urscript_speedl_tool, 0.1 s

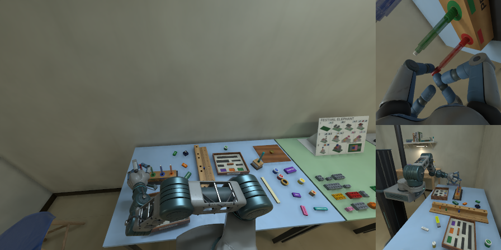R -300 657 441, -38 26 88, -92 0 -40, 3, tips 0 -25 157, 21 0 124, 0 -3 145, -21 0 125. Base. Camera 1570, 0 61 79, 100 0 0

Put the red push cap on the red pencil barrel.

speedl(in_tool([0.011, -0.002, -0.015, 0.00, -0.63, -0.01]), a=5)
rq_move(255)
set_thumb([0.000, 0.000, 0.000])
set_index([0.000, 0.000, 0.000])
set_middle([0.000, 0.000, 0.000])
set_ring([0.000, 0.000, 0.000])
set_base([0.000, 0.000, 0.00])
